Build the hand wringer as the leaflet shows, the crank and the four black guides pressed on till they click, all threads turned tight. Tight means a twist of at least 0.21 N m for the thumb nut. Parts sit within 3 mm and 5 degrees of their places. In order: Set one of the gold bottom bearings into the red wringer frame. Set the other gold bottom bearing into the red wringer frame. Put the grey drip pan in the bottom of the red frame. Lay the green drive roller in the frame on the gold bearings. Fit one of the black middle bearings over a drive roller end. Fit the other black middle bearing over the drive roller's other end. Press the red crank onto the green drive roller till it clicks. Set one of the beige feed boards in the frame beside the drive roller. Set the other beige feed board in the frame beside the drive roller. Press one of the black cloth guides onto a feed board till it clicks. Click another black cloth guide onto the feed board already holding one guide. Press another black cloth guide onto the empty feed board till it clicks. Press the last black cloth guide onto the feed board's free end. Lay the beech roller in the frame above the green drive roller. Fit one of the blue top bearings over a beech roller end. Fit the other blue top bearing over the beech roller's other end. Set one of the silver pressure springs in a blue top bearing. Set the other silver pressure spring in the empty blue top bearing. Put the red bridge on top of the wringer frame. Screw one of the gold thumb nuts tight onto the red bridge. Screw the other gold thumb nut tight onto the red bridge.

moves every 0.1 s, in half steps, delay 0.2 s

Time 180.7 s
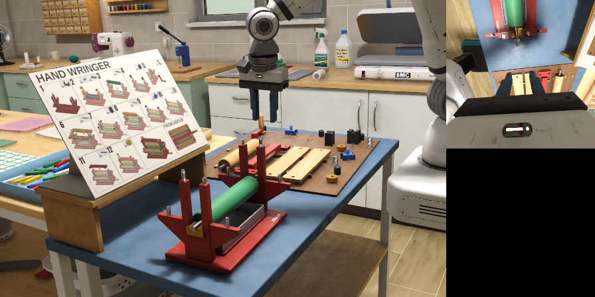C517 R521576547499600508413495549037e602473539

R570510622509498496500
R570514622507498496500
R573518622507496496500
R573524622508496495500
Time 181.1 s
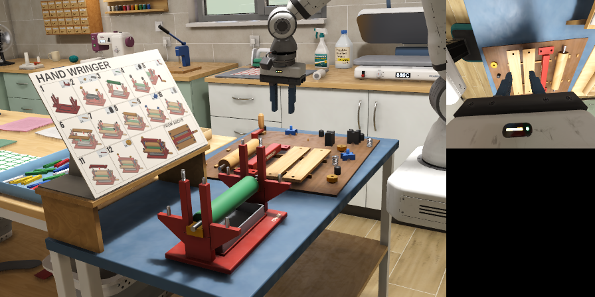C517 R535578572500599514412494547037e611470544

R570528622507496493500
R569532620507498493500
R569536620506498494500
R571536619505496492500
